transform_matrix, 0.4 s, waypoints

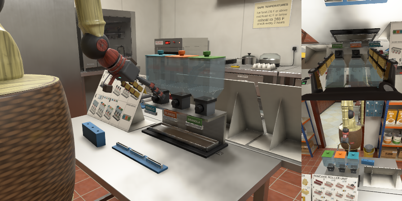R 501 -136 245, 73 -20 -66, 26 97 -1, 118. Base. Camera -208 -598 435, 81 53 -24, 54 -84 -2
matrix: -0.634 0.262 0.728 0.501 0.165 0.965 -0.204 -0.136 -0.756 -0.010 -0.655 0.245; gripper: 0.118
base: 0.000 0.000 0.000

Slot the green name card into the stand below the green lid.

matrix: -0.631 0.257 0.732 0.500 0.163 0.966 -0.199 -0.129 -0.759 -0.006 -0.652 0.250; gripper: 0.132
base: 0.000 -0.001 0.000
